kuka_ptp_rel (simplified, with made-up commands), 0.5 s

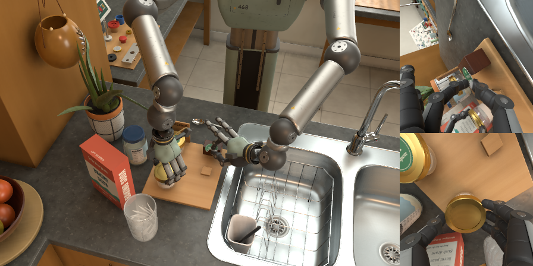R joints 99 22 -116 59 -74 18 77, 673 -243 78, 2 -1 -100, 64 77 0, 66, tips 0 -43 145, 23 34 146, 0 40 146, -23 33 145. L joints 84 5 -114 48 -36 67 12, 563 -103 72, -47 -72 -51, 59 17 -79, 0, tips 0 14 146, 23 -91 138, 0 -2 145, -23 -90 140. Torso joints 806. Base. Camera 1390 -50 1062, -67 -8 -74, -13 99 0

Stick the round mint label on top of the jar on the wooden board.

R: PTP_REL {A1 -0.07, A2 -0.15, A3 -0.09, A4 -0.35, A5 0.02, A6 0.15, A7 -0.17}
R: GRIP(50.7)
L: PTP_REL {A1 0.57, A2 0.51, A3 0.50, A4 0.98, A5 -0.47, A6 -0.29, A7 0.21}
L: SET_thumb({thumb_x 0.0, thumb_y -1.9, thumb_z -0.7})
L: SET_index({index_x 0.0, index_y 4.6, index_z 2.7})
L: SET_ring({ring_x 0.0, ring_y -1.0, ring_z 0.6})
